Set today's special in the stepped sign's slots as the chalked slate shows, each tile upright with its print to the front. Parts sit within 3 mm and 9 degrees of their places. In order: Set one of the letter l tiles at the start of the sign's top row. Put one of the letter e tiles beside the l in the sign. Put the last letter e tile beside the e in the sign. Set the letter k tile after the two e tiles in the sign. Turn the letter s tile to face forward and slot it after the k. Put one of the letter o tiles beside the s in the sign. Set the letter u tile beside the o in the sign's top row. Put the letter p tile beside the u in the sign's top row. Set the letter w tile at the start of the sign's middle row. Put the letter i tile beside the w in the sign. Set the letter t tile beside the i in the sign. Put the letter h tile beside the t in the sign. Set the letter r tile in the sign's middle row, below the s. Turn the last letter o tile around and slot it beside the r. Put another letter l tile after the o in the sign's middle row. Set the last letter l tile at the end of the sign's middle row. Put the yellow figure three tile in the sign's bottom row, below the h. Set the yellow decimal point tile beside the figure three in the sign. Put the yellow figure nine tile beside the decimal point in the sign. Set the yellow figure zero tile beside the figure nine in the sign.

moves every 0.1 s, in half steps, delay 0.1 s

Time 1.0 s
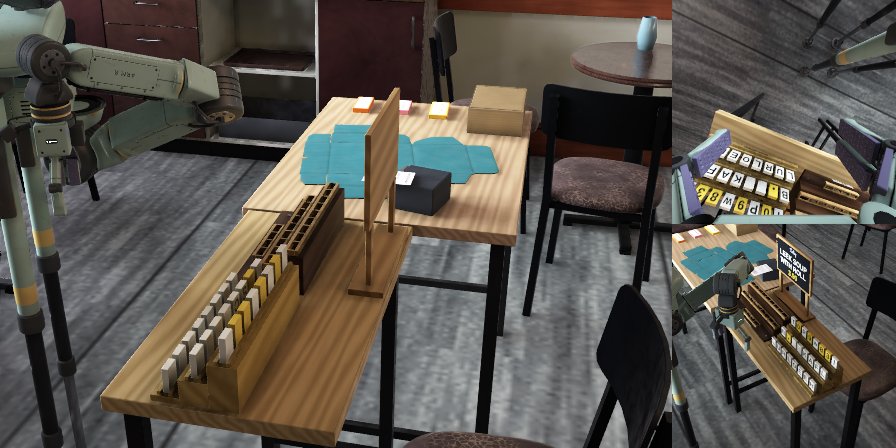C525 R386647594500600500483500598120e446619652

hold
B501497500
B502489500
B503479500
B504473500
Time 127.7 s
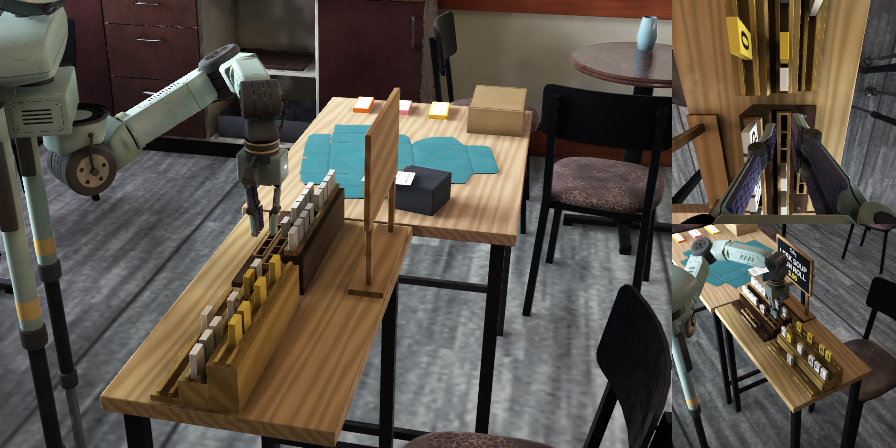C525 R468673620500600501403500524019e446623707

R472492394e546518405
R473496392
R475498401
R476504405
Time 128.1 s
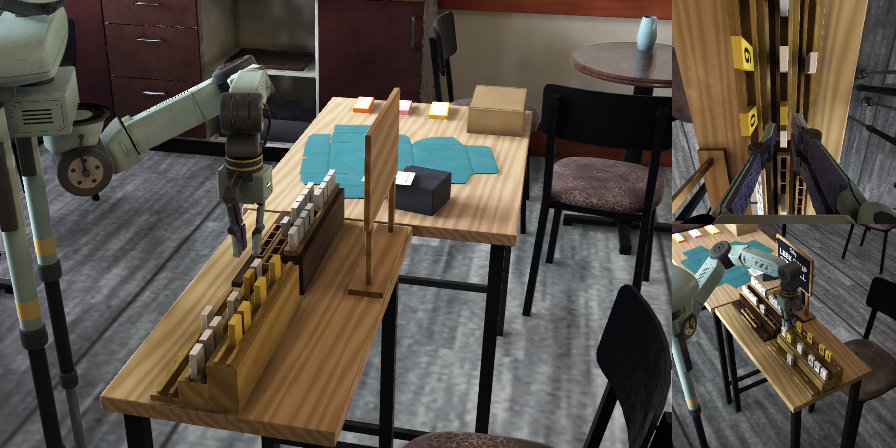C525 R463671596500600501403500524019e455623685

R482516424
R488524448
R494528474
R498528491
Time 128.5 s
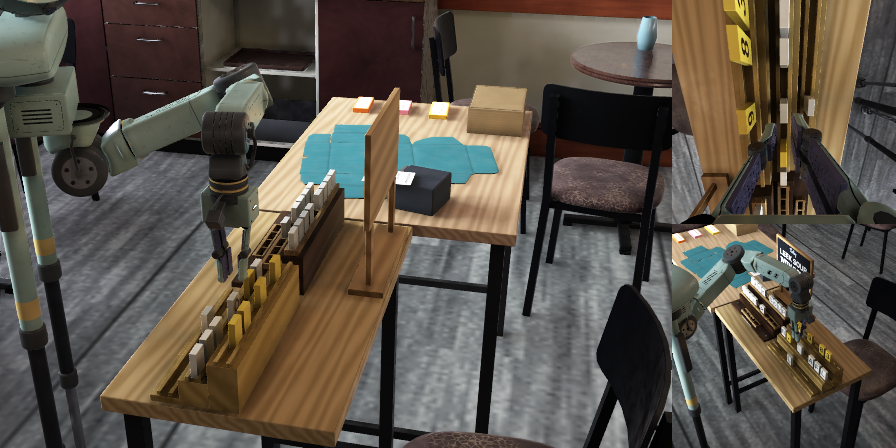C525 R458674579500600501403500524019e457623669

R500522500
R501512502
R500504500
hold
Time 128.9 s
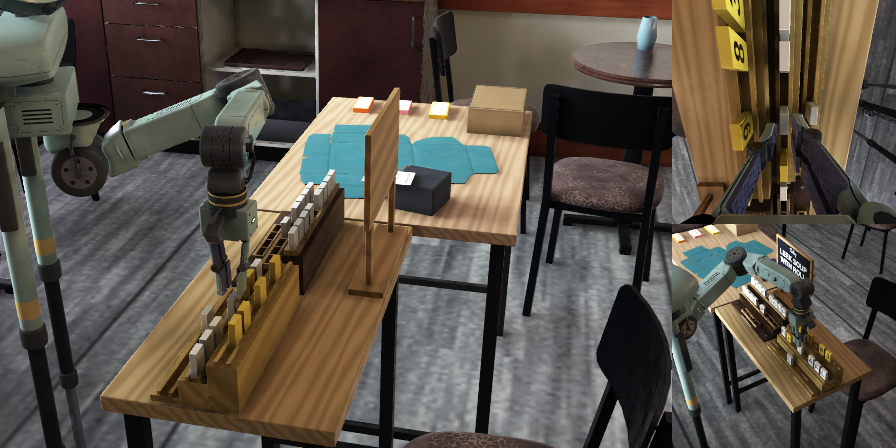C525 R458679578500600500403500524019e458625668

R500500500
hold
R500502500
R500508500
R500516500
R500524500
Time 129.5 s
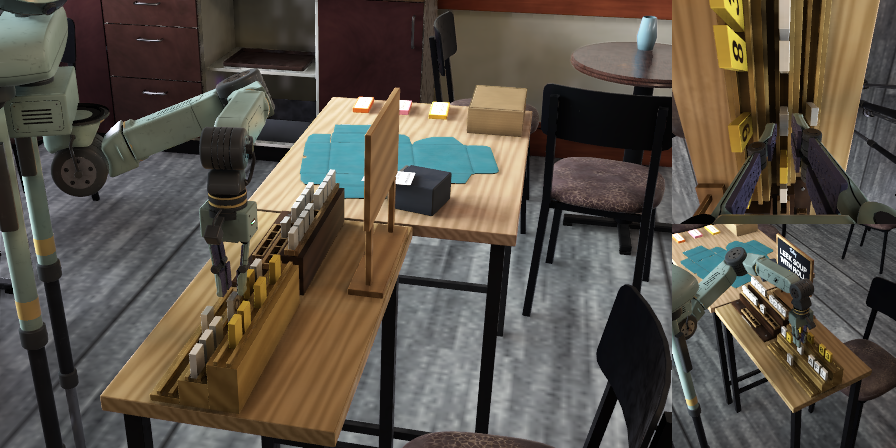C525 R458680578500600500403500524019e458625668

R501528502
R500522500
R500512500
hold
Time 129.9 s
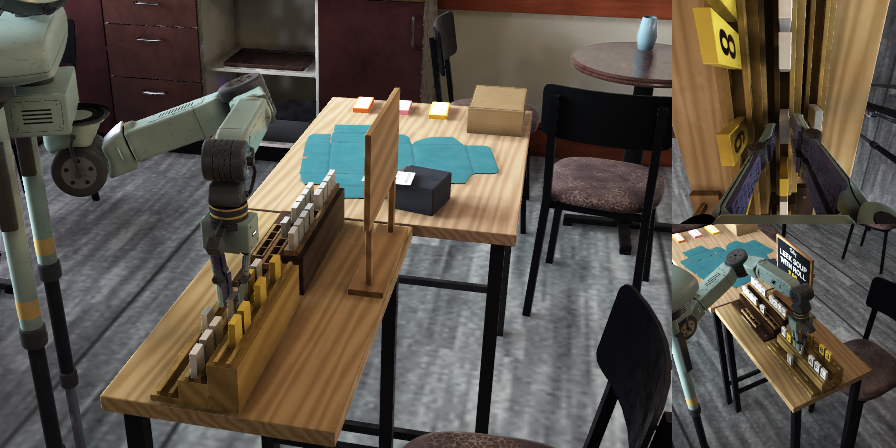C525 R458685578500600500403500524019e459628669

hold
R500500500500500500491
hold
hold
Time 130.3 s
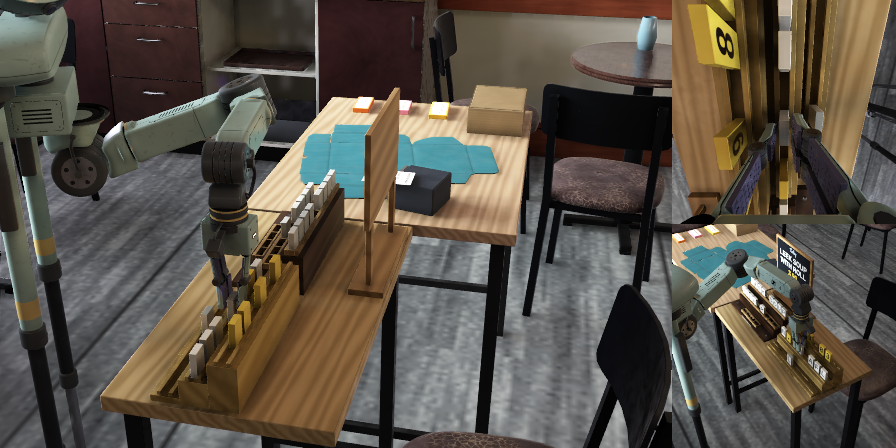C525 R458686578500600500403500524017e459628669

hold
hold
hold
R500490500500500500497
R500478500500498500500
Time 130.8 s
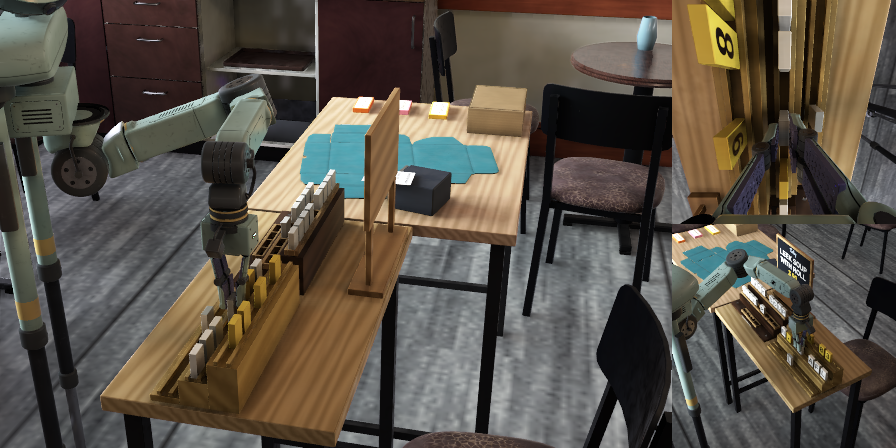C525 R458685578500600500403500524012e459628669

R501464504500490500500
R502454512500478500500
R506454526500458500500e498498523
R509462539500442500500e498502535
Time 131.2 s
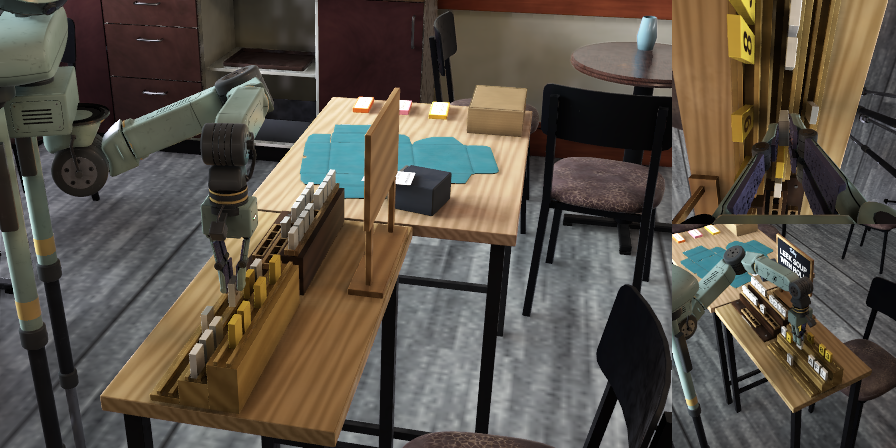C525 R458677580500600500401500512012e457624670

R514474548501430502500
R513480554501424502500e488488549
R513488557500420500500e492504553
R516494557500418500500e486496556
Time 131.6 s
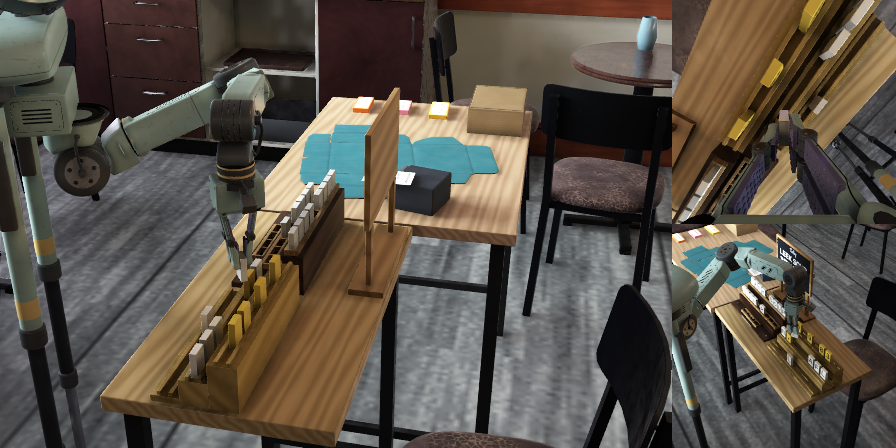C525 R461671591500600500409500459012e456623679

R515496555501420502500e484494552
R514498558501418502500e488508551
R514502558501418502500e484502552
R516502557500418500500e474486553
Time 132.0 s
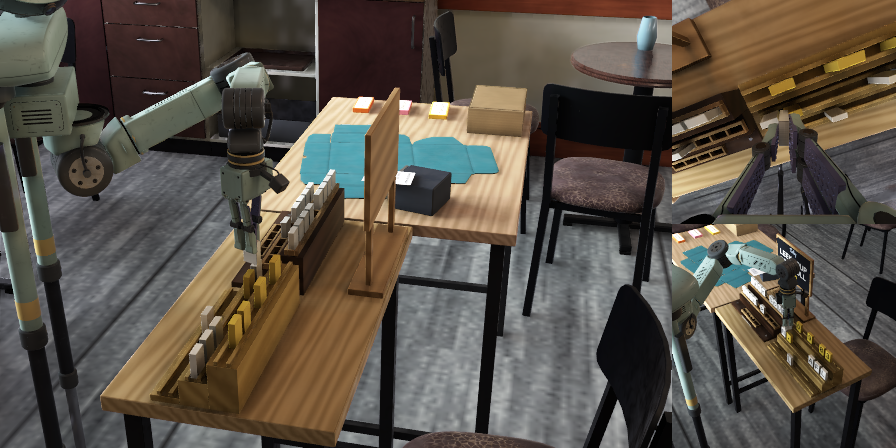C525 R464671604500600500449500414012e453623691

R514500558500418500500e480502551
R513500557501420502500e484512547
R516504557501420502500e476496546
R516502557503418500500e469486547
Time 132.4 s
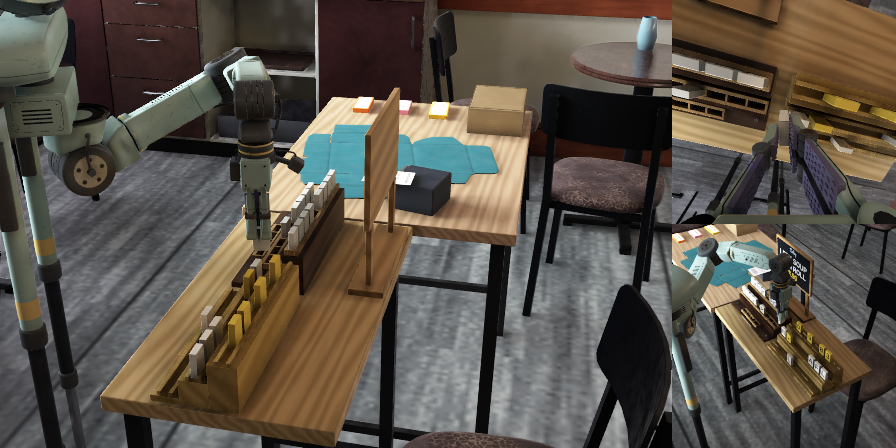C525 R467671616500600500509500400012e448624702

R513502557503420500500e477506545
R514504558500420500500e474508544
R516504560500418500500e464494545
R513504557500420500500e471500537
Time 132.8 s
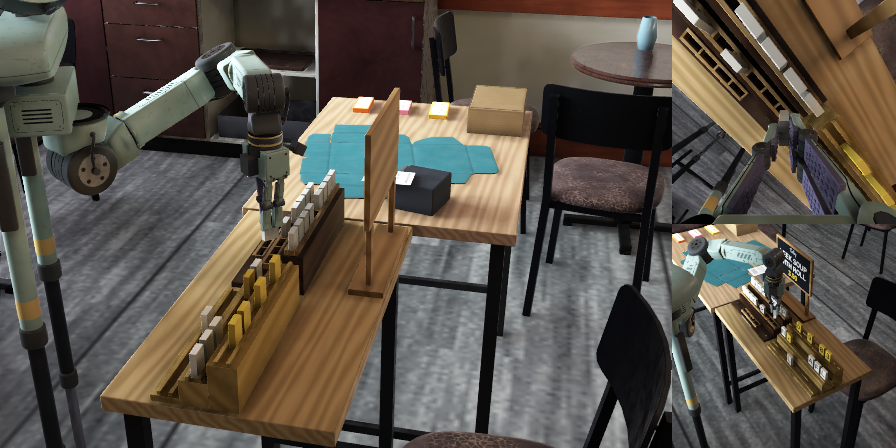C525 R471672629500600500565500424012e442623713

R513508554501428502500e478516539
R515514555501436502500e475512536
R513522547502452499500
R509528536502470499500
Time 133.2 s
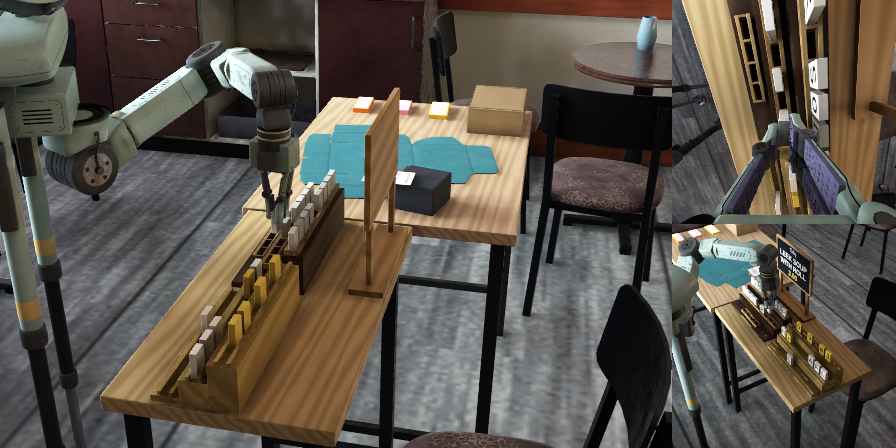C525 R473674640499600500593500462012e436625721

R505530522500486500500
R502526506
R500518500
R500512500
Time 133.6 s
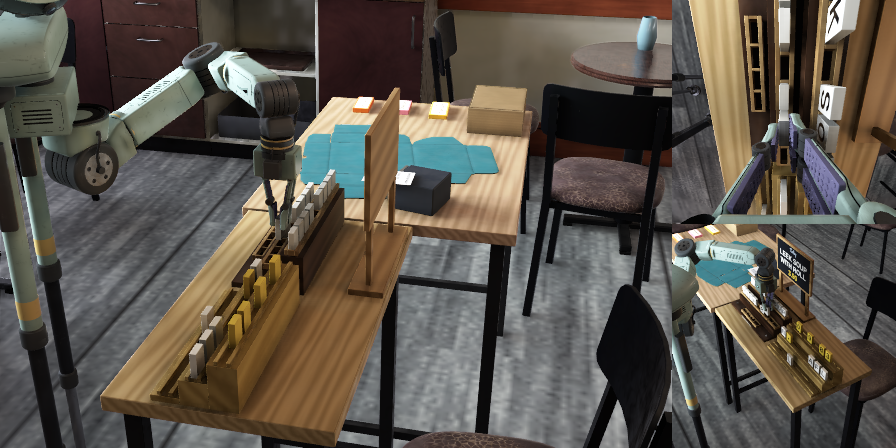C525 R474680645500600500597500476012e433626725

hold
hold
hold
R500504500
R500510500
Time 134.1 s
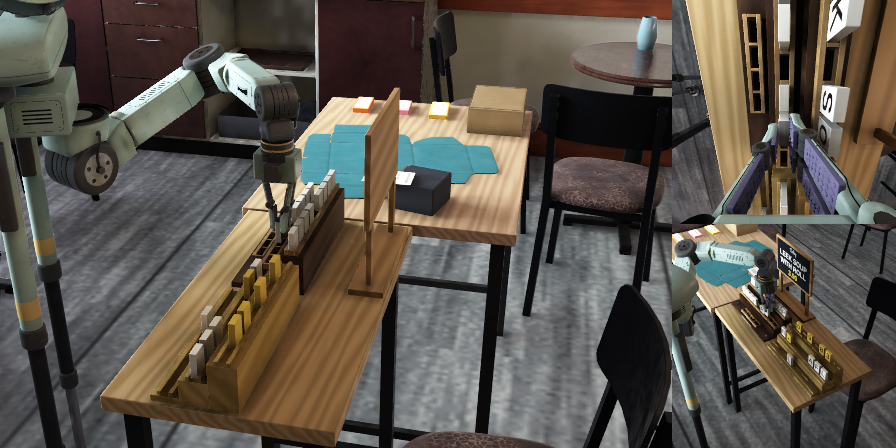C525 R474681645500600500597500476012e433627725

R500514500
R500516500
R500516500
R500512500
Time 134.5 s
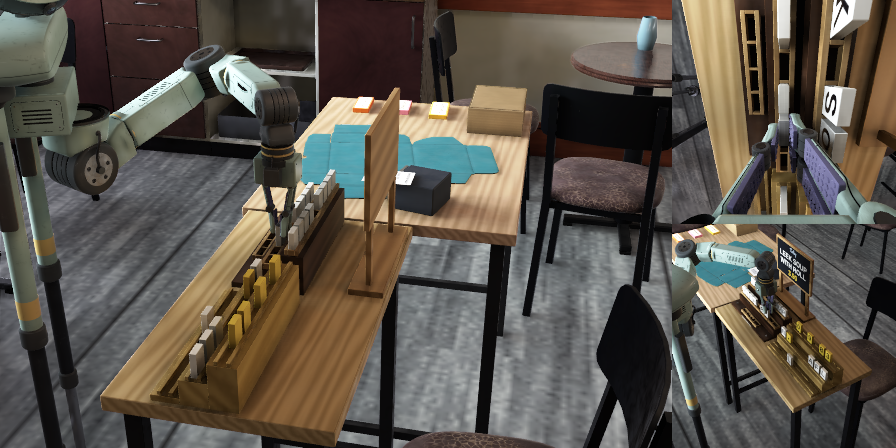C525 R475684645500600500597500476012e434628726

R500508500
hold
hold
R500500500500500500507
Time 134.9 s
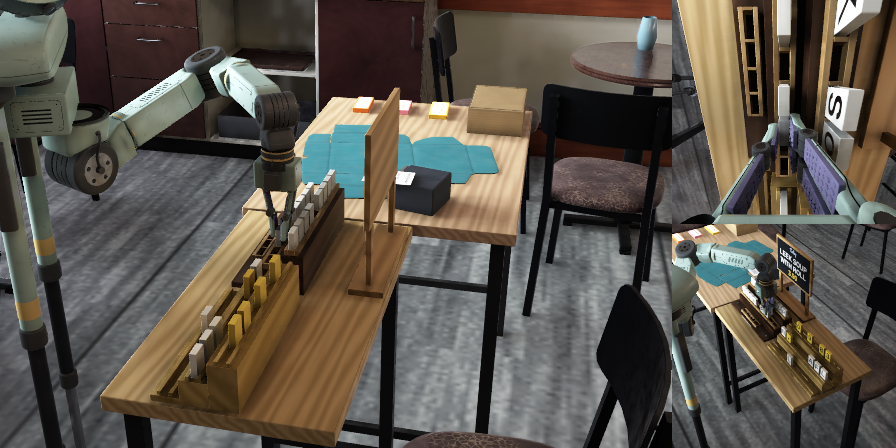C525 R475686645500600500597500476012e434629726

hold
hold
hold
hold
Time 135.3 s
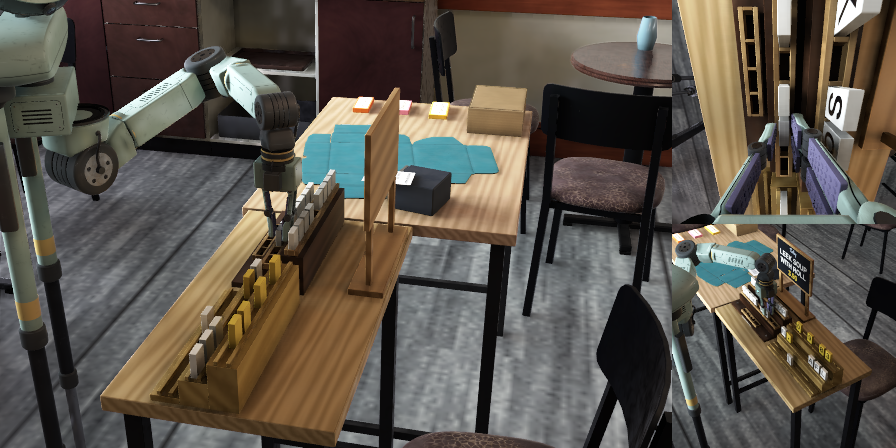C525 R474686645500600500597500476019e434629726

hold
R500490500
R500478497
R498466491500510500500
R492460484500522500500
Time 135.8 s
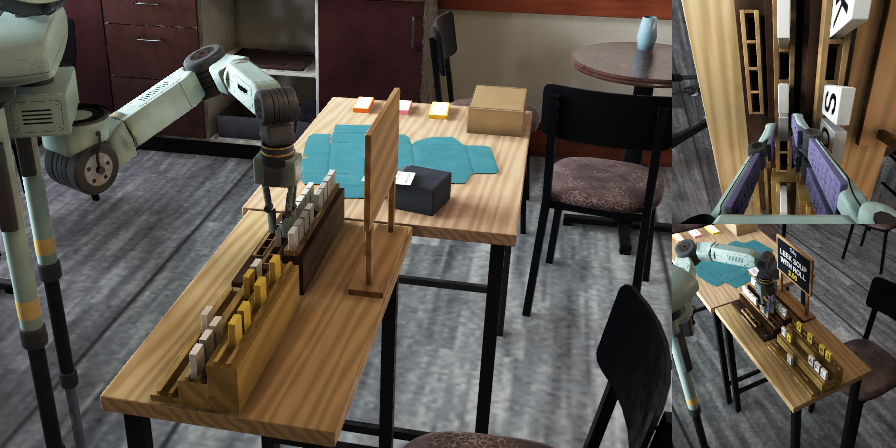C525 R475683645500600500597500476019e433628725

R485464469500540500500e519498479
R481474456500558500500e531510472
R478486448500572500500
R475494448500576500500
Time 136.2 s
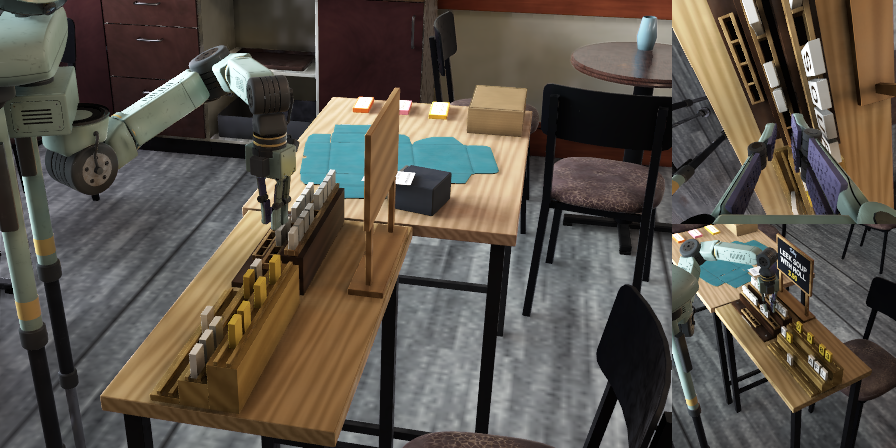C525 R471676637500600500582500442019e437627721

R474496446500578500500
R475500445500582500500
R477502444500582500500e540526457
R475504445500580500500e539528453
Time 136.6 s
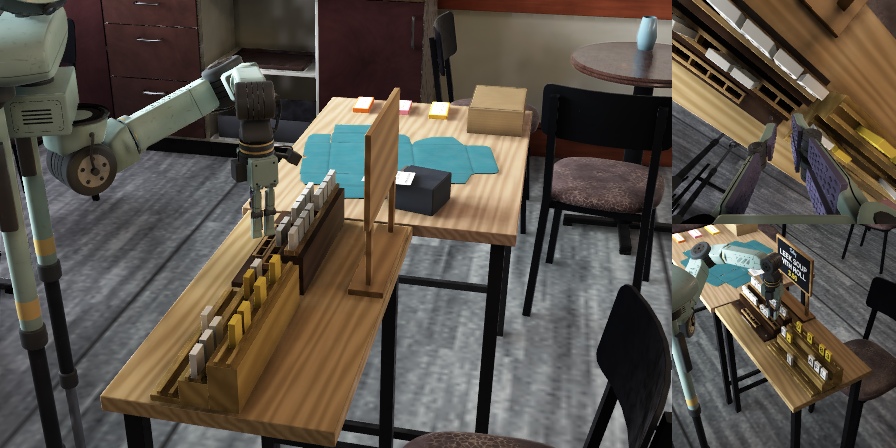C525 R466675625500600500534500406019e445630713

R475504448500580500500e528510456
R477504447500580500500e518486456
R475504445500580500500e520492455
R474506444498582501500
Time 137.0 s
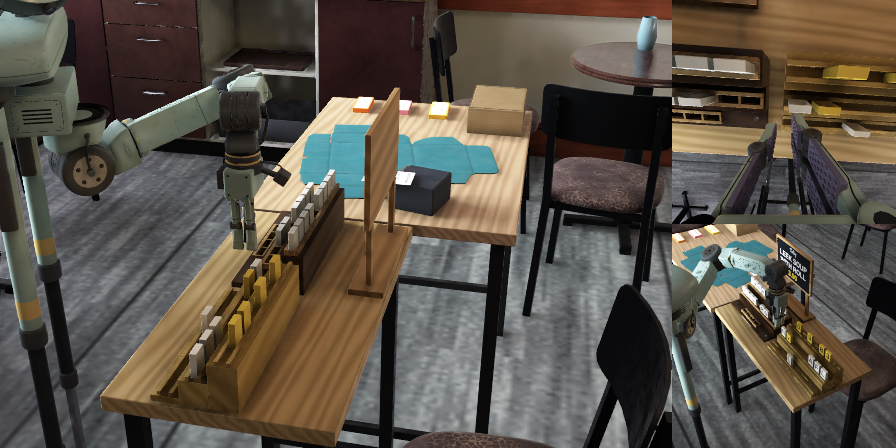C525 R460676613500600500474501404019e452632703

R477506447498580501500
R477504447499580498500e515492452
R475504448499580498500e510486450
R474504446500580500500
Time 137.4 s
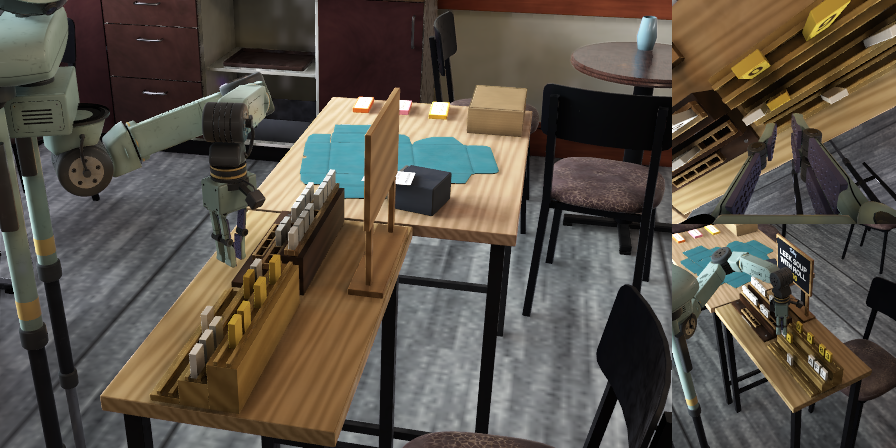C525 R455677601500600500423500436019e457633691

R477508447500580500500
R477510447498580501500
R475512448498574501500e509504448
R476516449500564500500e503488453
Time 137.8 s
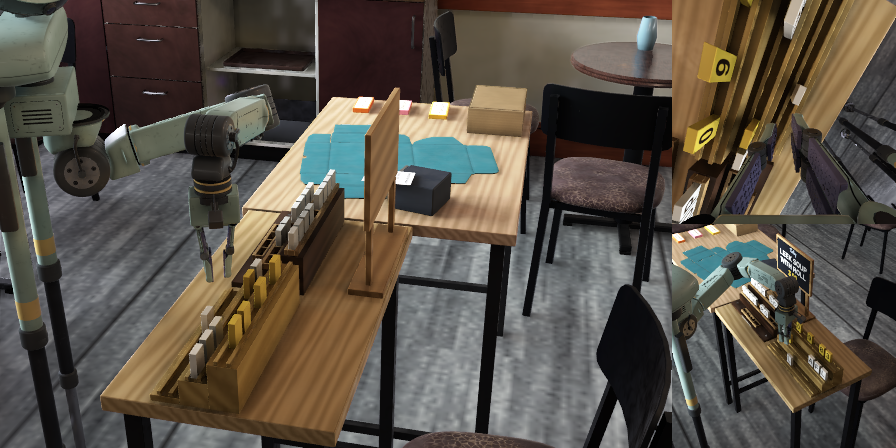C525 R450679589500600500400500492019e460635678

R480524454499548498500e502494459
R484530464499530498500e506512466
R491532479498516501500
R498526494498504501500
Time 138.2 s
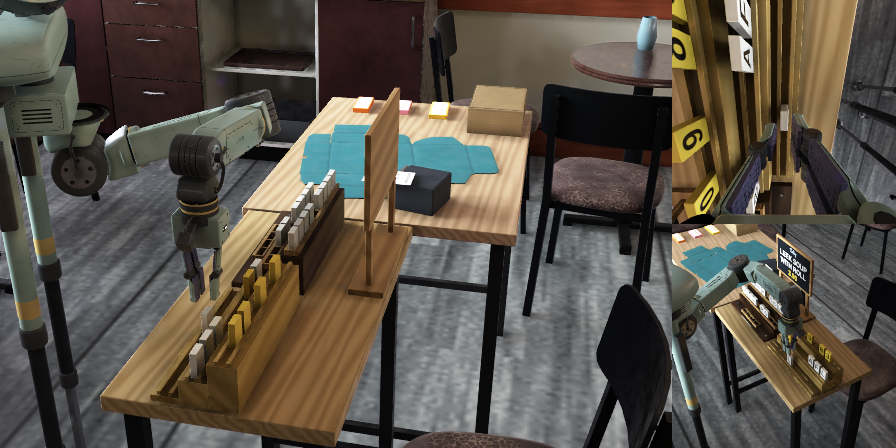C525 R445684580500600500403500524019e461635669

R500520500
R500512500
hold
hold
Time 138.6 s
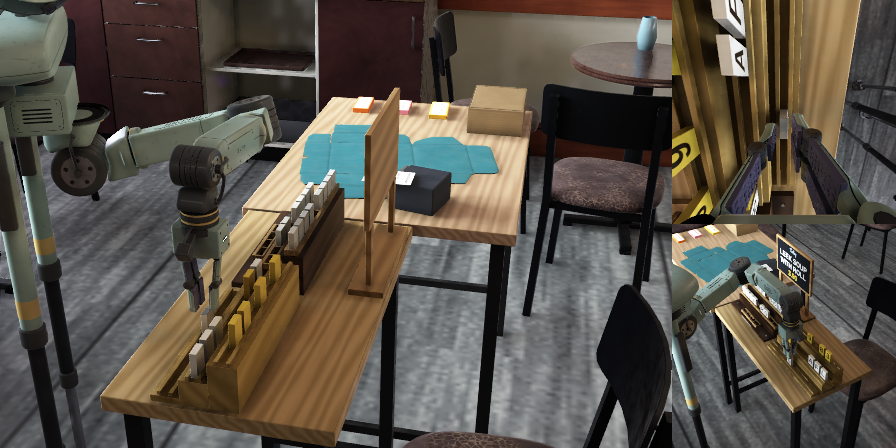C525 R445688580500600500403500524019e462638668

hold
R500510500
R500518500
R500524500
R501526502
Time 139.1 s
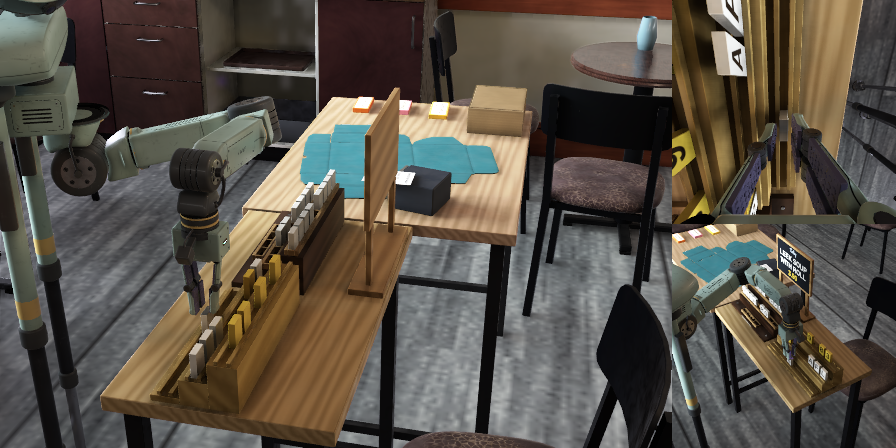C525 R445690580500600500403500524019e462639668

R500522500
R500512500
R500506500
hold
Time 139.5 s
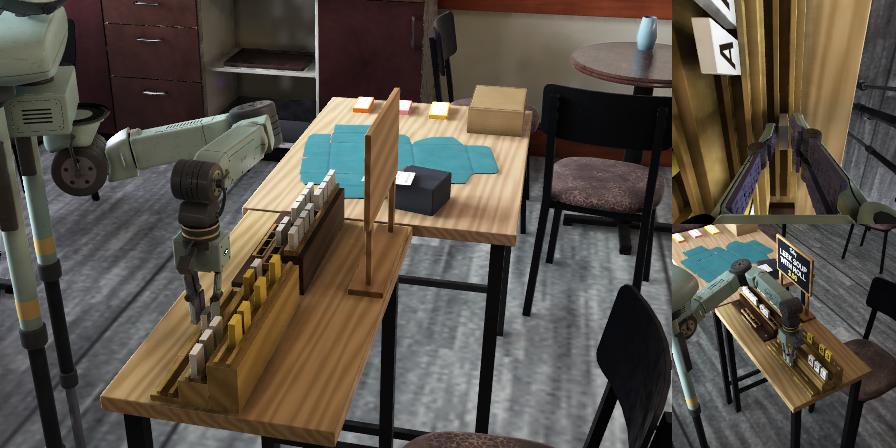C525 R445694580500600500403500524019e462641669

R500500500
R500500500500500500491
hold
hold
